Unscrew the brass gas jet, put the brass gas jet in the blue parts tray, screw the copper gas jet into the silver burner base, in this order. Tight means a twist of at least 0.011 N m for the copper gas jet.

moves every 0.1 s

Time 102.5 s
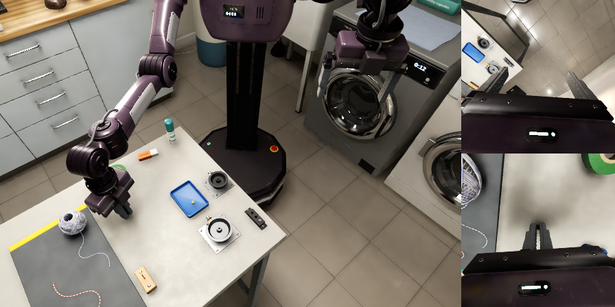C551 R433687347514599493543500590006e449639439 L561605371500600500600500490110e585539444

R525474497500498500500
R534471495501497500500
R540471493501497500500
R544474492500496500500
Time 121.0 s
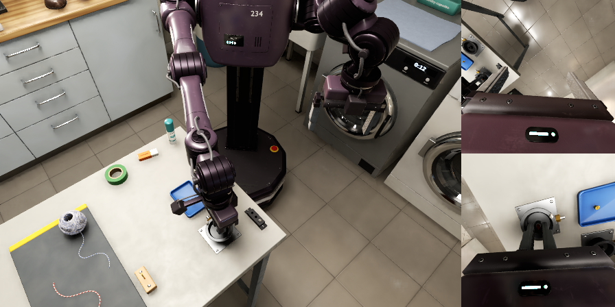C551 R494682336502600494442506582014e472629428 L562629371500600500600500490110e585564444

R498499505499447504500e499497500
R499499505499447504500e499495500
R499499504499447503500e500495500
R499499504499461502500
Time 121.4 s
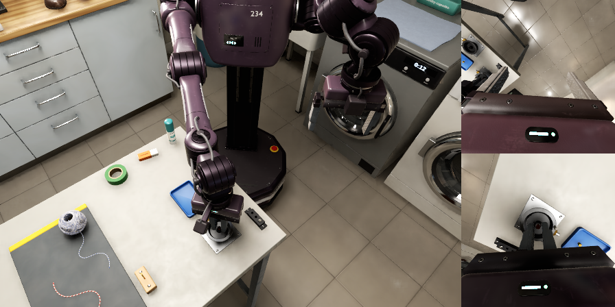C551 R494682336501600494401502515014e472629428 L562629371500600500600500490110e585564444

R499498504499483501500
hold
hold
hold
hold
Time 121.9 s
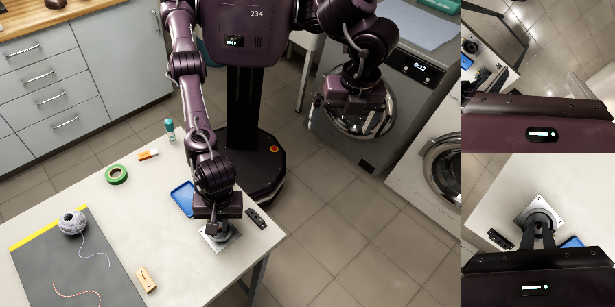C551 R494682336501600493400501500014e472628428 L562629371500600500600500490110e585564444

R498500505
R498500505500500500494
hold
hold
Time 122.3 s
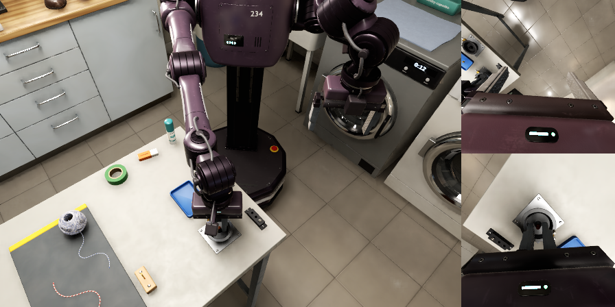C551 R494682336501600494400501500014e472629428 L562629371500600500600500490110e585564444

hold
hold
hold
hold
R499499505500500499497
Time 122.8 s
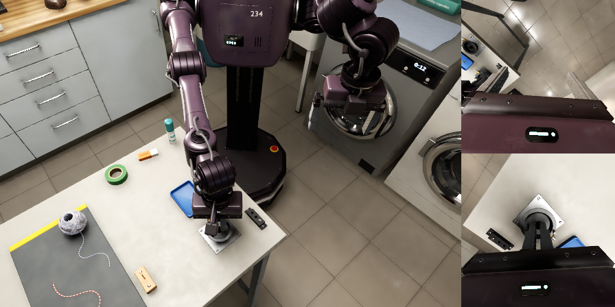C551 R494682336501600494400501500007e472629428 L562629371500600500600500490110e585564444

hold
hold
R499499505500503500500
R499499505500522499500e500499500
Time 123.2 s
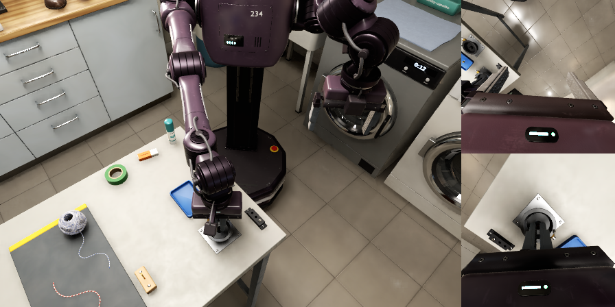C551 R494682336501600494400502506006e472629428 L562629371500600500600500490110e585564444

R499499505500542497500
R499499505501551496500
R499499505501553496500
R499499505501553497500
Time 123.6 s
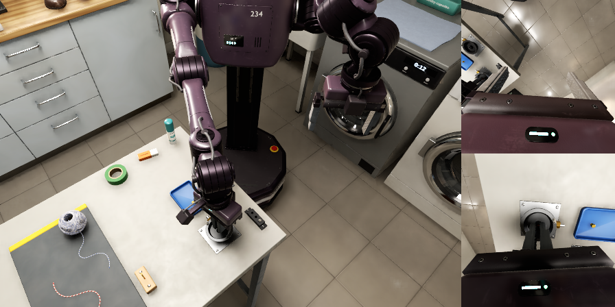C551 R494682336502600493433506574006e473633428 L562629371500600500600500490110e585564444

R499499505501553497500
R498499505501552496500e504492500
R498499505500552496500e502497499
R498499505501553497500e498495499
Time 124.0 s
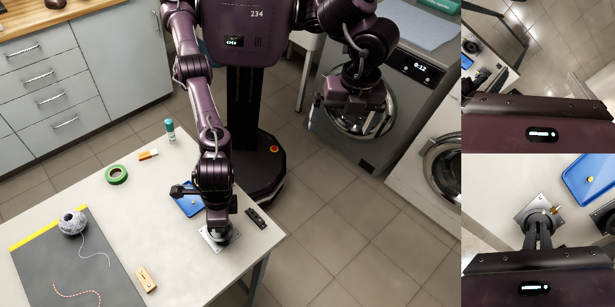C551 R494682336502600493506507600006e475632429 L562629371500600500600500490110e585564444

R498499505501553497500e498495499
R498499505501553496500e498496499
R498499505501553496500e498497500
R498499505501553496500e499496500
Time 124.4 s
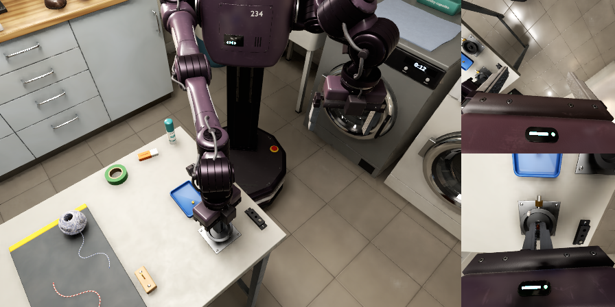C551 R494682336502600493576503565006e475632429 L562629371500600500600500490110e585564444

R498499505501553496500e499495499
R499499505501553496500e499496500
R499499505501553497500e499496501
R499499505501553497500e499497501
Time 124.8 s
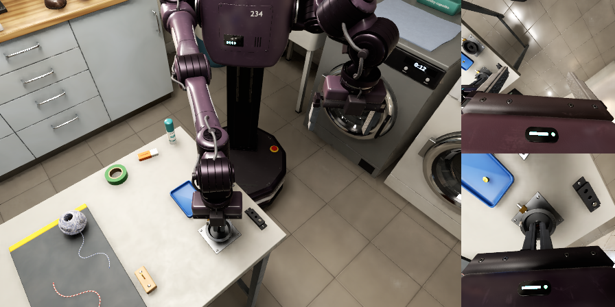C551 R494682335501600493599498489006e475631429 L562629371500600500600500490110e585564444

R499499505501552496500e499495500
R499499505501552496500e499496501
R499499505501553496500e499497501
R499499505501553496500e499497501
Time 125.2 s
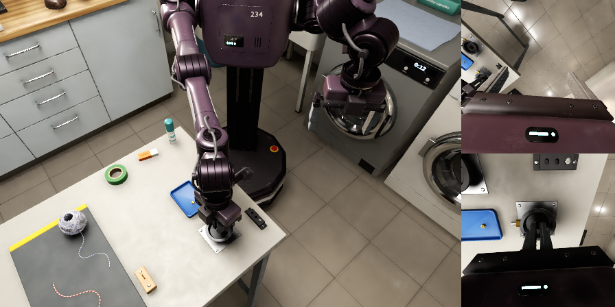C551 R494682336501600494561494421006e475631429 L562629371500600500600500490110e585564444

R499499505501553496500e500496501
R499499505500553496500e502497500
R499499505500553496500e501496499
R499499505501553496500e498496499
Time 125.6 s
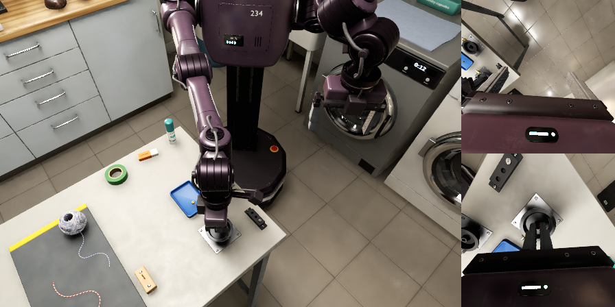C551 R494683336501600493485494401006e475631429 L562629371500600500600500490110e585563444

R499499505501549496500e497498498
R499499505500530498500e499498498
R499499505500510499500e500497500
Re499497499
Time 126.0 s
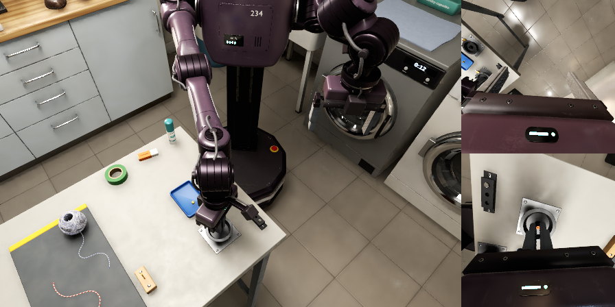C551 R494683336502600493450495413006e475631429 L562629371500600500600500490110e585563444

R499499505500500500500
hold
R499499505500500500508
hold
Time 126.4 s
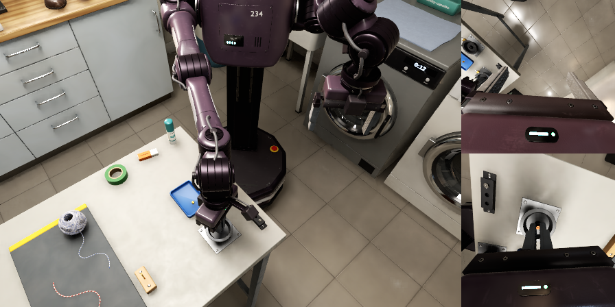C551 R494683336501600493450495414006e475631429 L562629371500600500600500490110e585564444

hold
hold
hold
hold
R498498504500496500500
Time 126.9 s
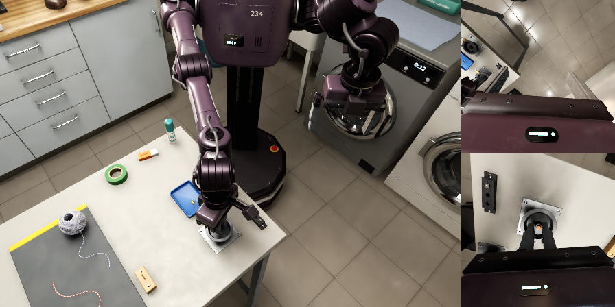C551 R494682336501600494450495414014e475631429 L562629371500600500600500490110e585564444

R498499504499477501500
R498499504499457502500
R498500504499449503500
R498498504499447503500e492485495
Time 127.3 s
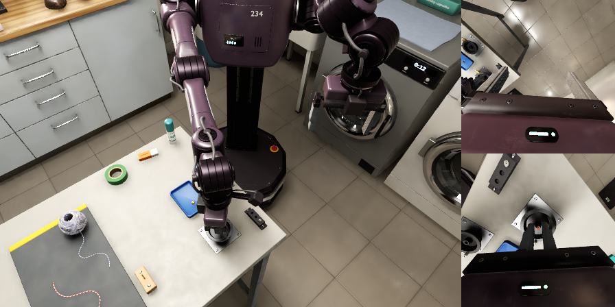C551 R494682336502600493501493400014e473633429 L562629371500600500600500490110e585564444

R498499505499447503500e493485496
R499498504499448503500e499490498
R499499505499448503500e500497499
R499498505499447503500e499497499
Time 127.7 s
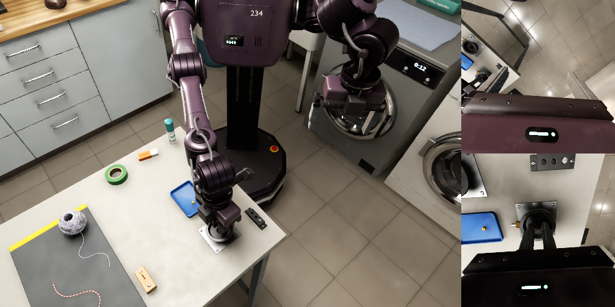C551 R494682336502600493573494432014e472630428 L562629371500600500600500490110e585563444

R498499504499448504500e501495499
R499499504499447504500e502497500
R499499505499447503500e500497499
R499500505499447503500e499499500
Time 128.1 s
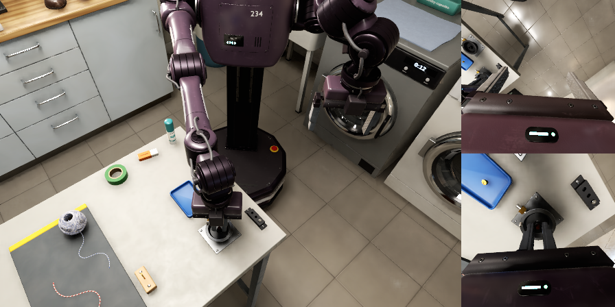C551 R494682336502600493600498505014e472630428 L562629371500600500600500490110e585564444

R498499505499447504500e499497500
R499499505499447504500e500496500
R499498504499447503500e501497500
R499499505499448503500e500498499
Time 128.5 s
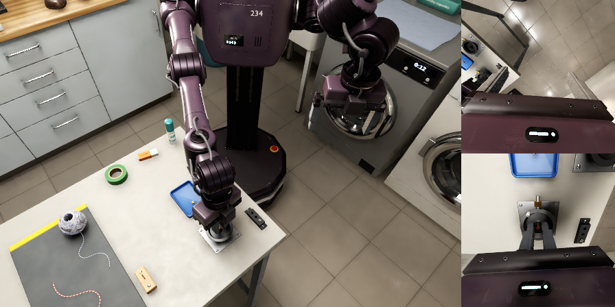C551 R494682336502600494565504576014e472630428 L562629371500600500600500490110e585564444

R498499505499448504500e500497499
R498499504499447504500e500497501
R499499504499447503500e500496500
R499499504499447503500e500496500
